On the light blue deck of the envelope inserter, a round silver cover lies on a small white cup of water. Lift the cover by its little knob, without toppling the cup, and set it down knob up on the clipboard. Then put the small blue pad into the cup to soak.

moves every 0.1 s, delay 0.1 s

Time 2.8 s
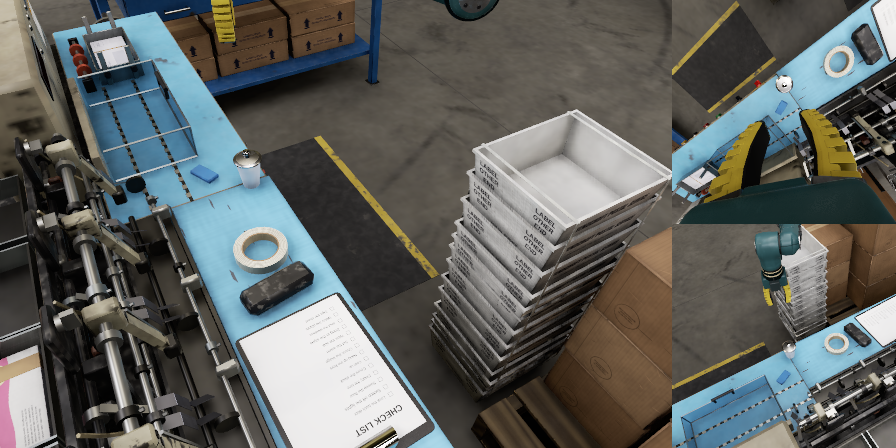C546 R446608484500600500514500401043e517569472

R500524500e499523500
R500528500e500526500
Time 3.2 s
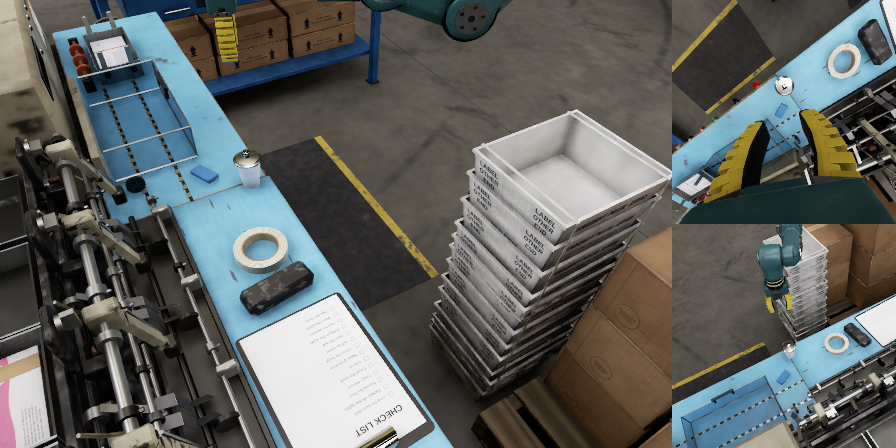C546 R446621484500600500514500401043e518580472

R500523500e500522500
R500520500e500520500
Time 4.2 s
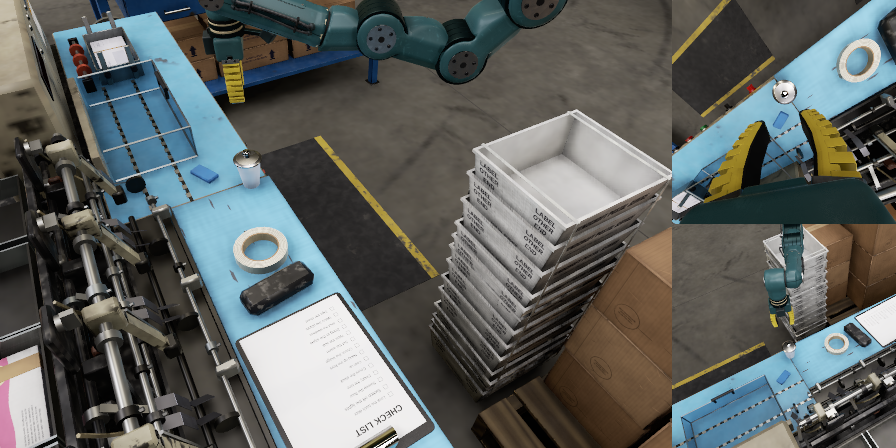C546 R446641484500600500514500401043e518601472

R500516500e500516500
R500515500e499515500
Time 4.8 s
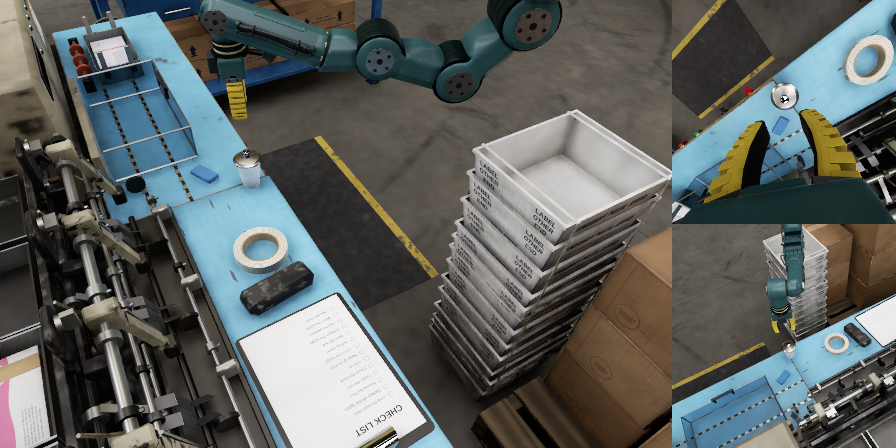C546 R446652484500600500514500401043e517612472

R500516500e499516499
R500516500e499516499
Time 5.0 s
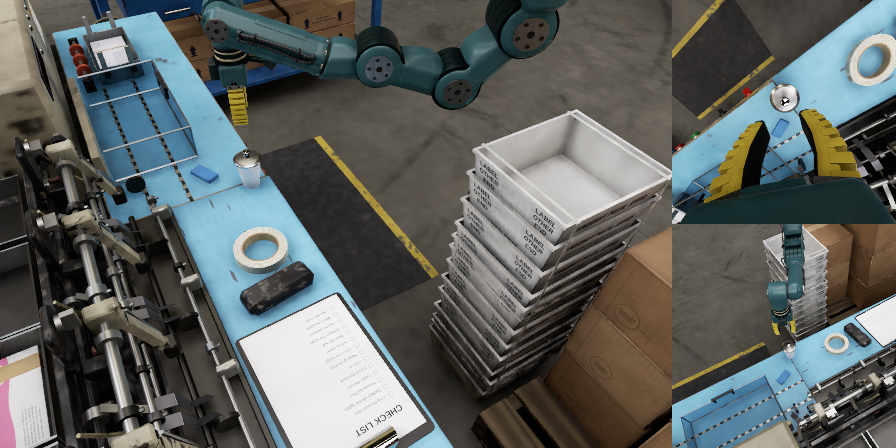C546 R446655484500600500514500401043e517615472

R500517500e499516499
R500515500e499515499
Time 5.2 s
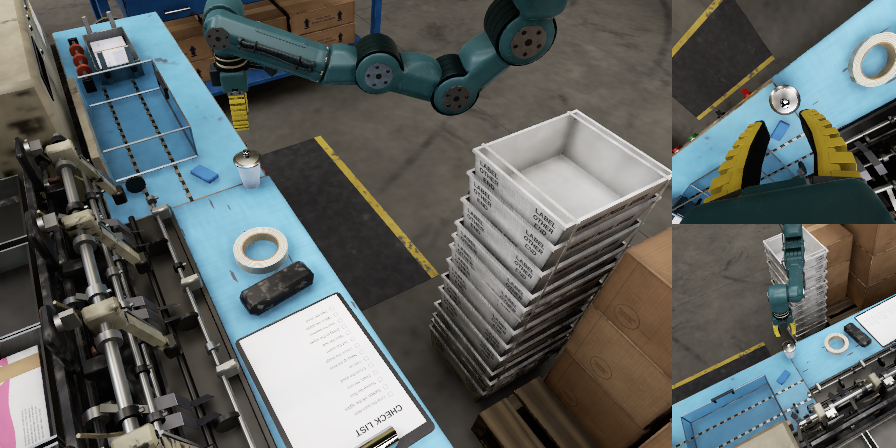C546 R446658484500600500514500401043e517619472

R500514500e499515499
R500515500e499515499
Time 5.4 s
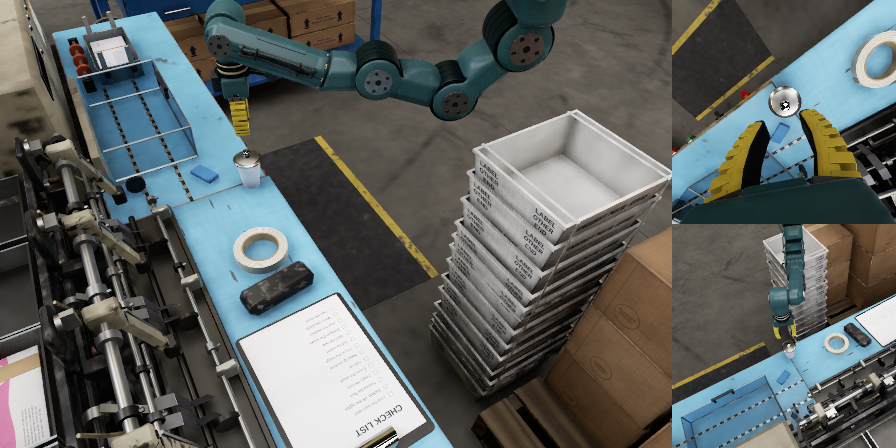C546 R446662484500600500514500401043e517622472

R500515500e500514499
R500513500e500513499
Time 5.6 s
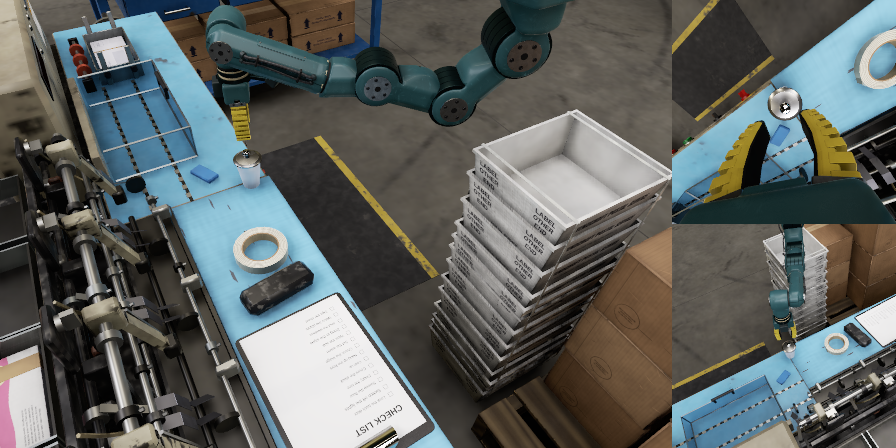C546 R446665484500600500514500401043e517625472

R500510500e499512499
R500506500e499509499
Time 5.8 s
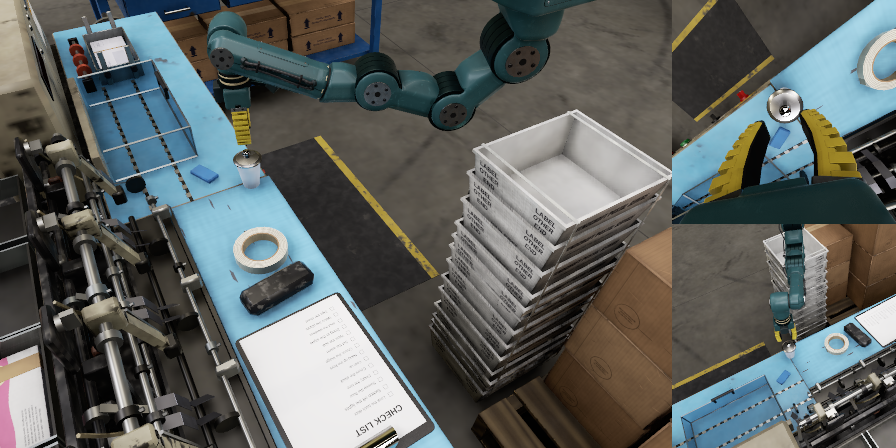C546 R446667484500600500514500401043e517628472

R500502500e499504499
Re499501499
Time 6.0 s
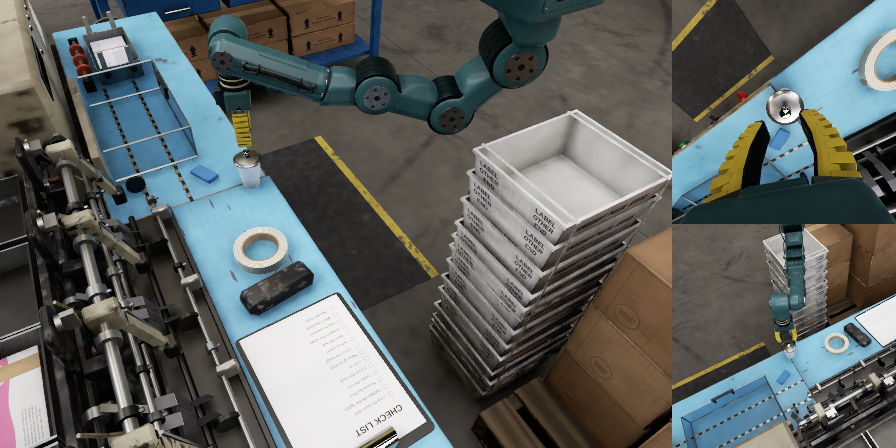C546 R446667484500600500514500401043e517629472

hold
hold
hold
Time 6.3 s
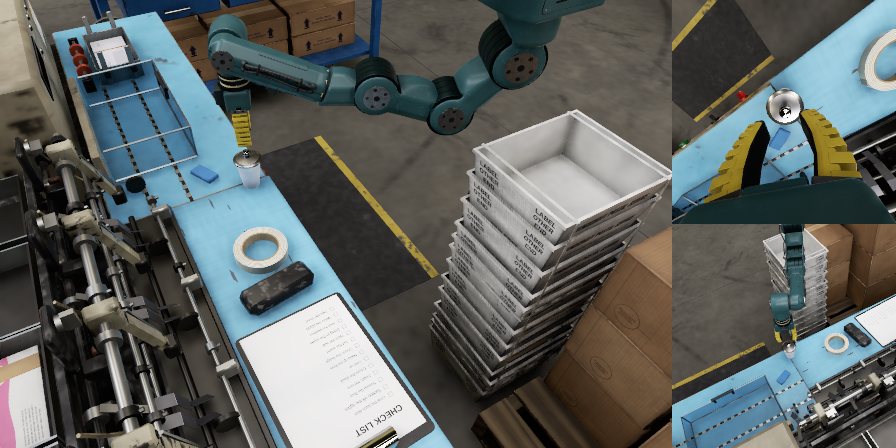C546 R446667484500600500514500401043e517629472

R500507500
R500514499
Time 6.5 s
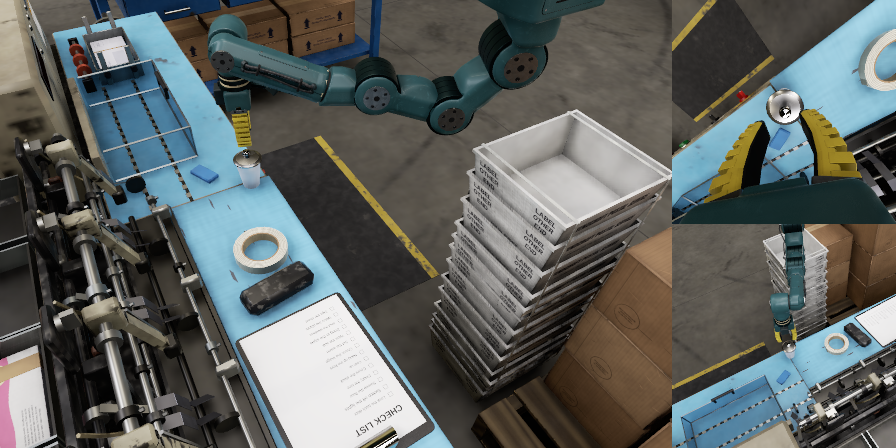C546 R446668484500600500514500401043e517629472

R500519499
R499520499
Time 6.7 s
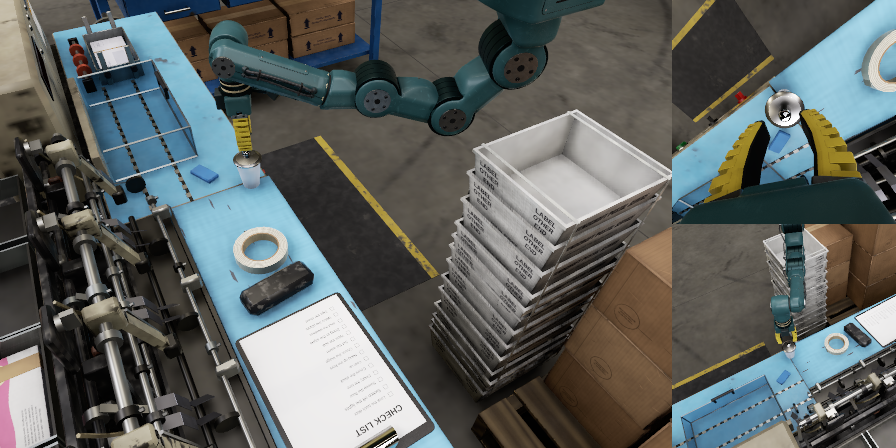C546 R446672484500600500514500401043e518631472

R499519500
R500515500
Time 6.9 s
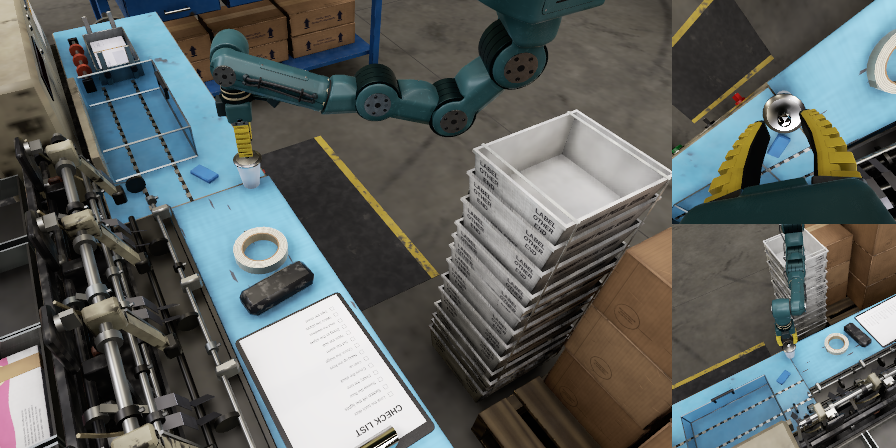C546 R445677484500600500514500401043e518633472

R500512500
R500510500
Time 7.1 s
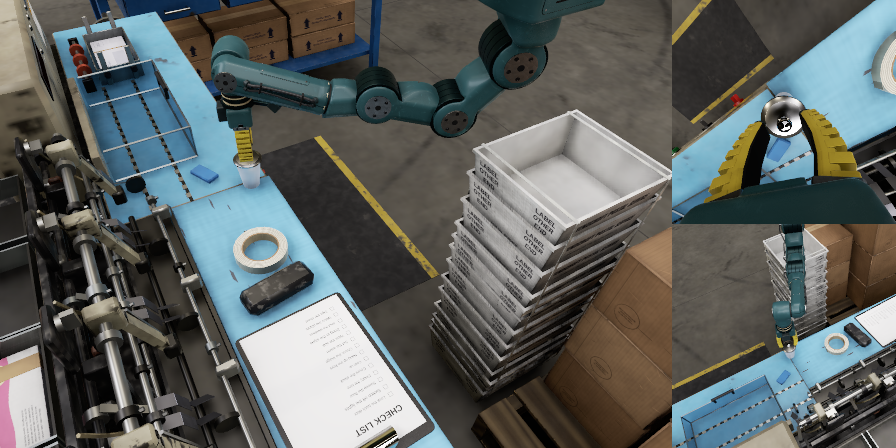C546 R446679484500600500514500401043e518635472

R500505500
hold
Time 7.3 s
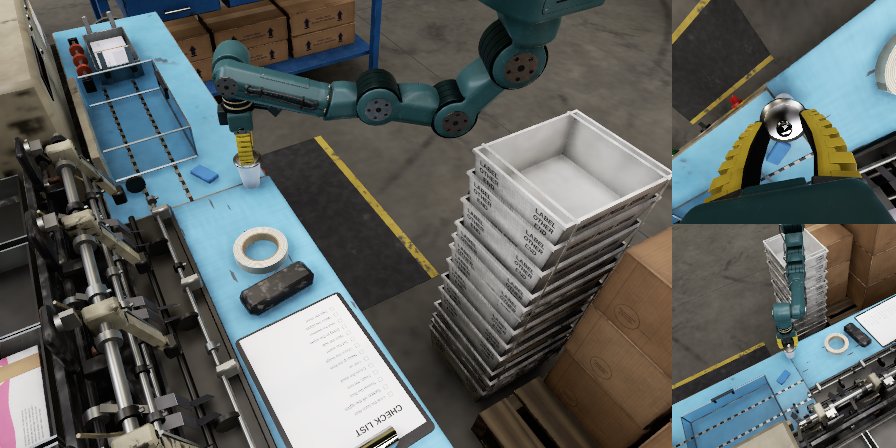C546 R446681484500600500514500401043e518635472

R500500500
R500500500500500500460
R500500500500500500460
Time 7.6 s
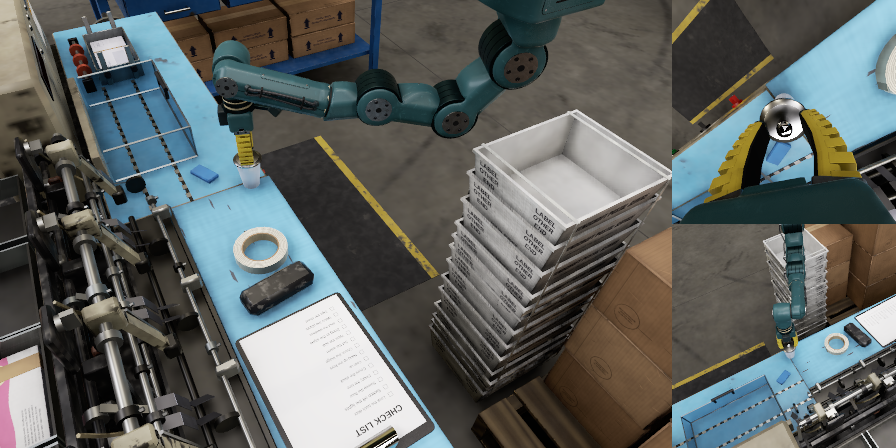C546 R446681484500600500514500401043e518635472

R500500500500500500460
R500500500500500500464
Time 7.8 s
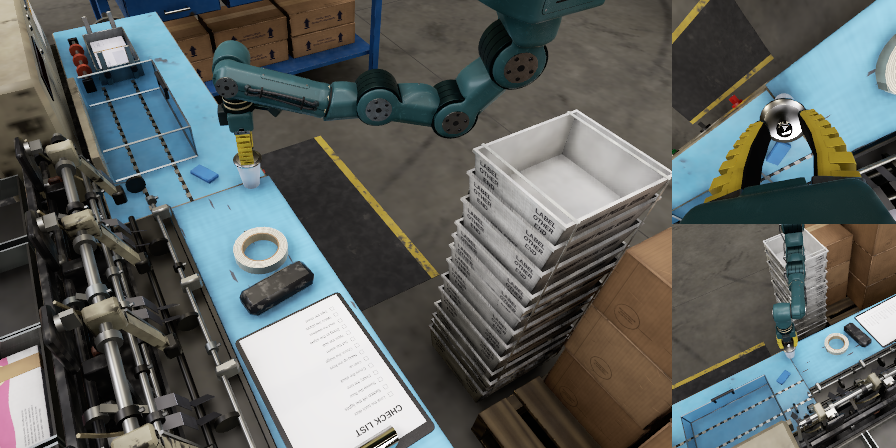C546 R446681484500600500514500401030e518635472

hold
hold
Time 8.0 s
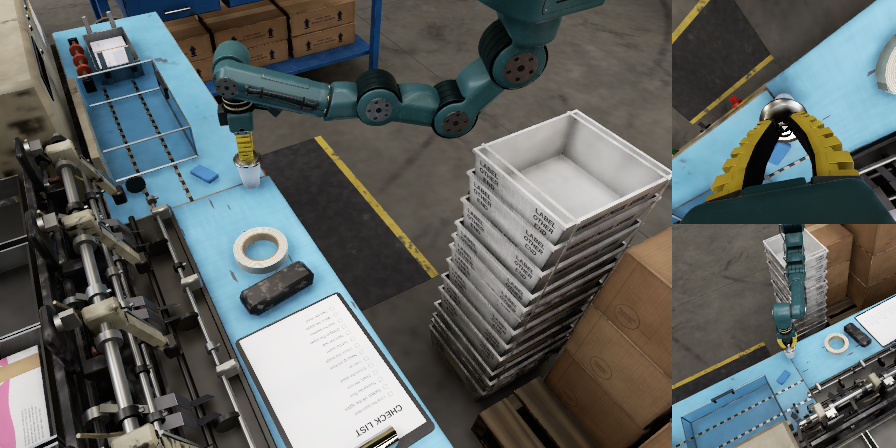C546 R445680484500600500514500401015e518635472

hold
R500496500
